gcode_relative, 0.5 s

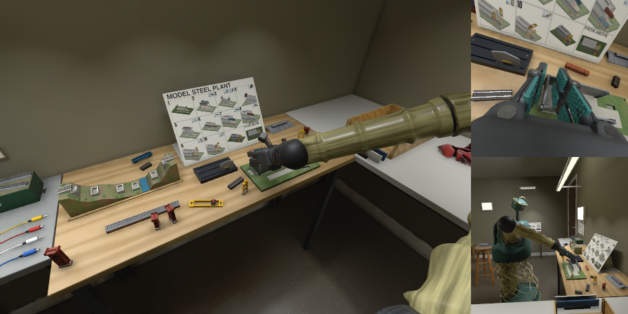R 701 -347 79, 81 9 -58, 12 -99 0, 21. Base. Head -22 38. Camera 131 -34 575, 73 -30 -61, -38 -93 0

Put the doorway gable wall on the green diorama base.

G91 G1 X6.0 Y12.8 Z34.7 A0.3 B0.0 C-11.8 S21.0
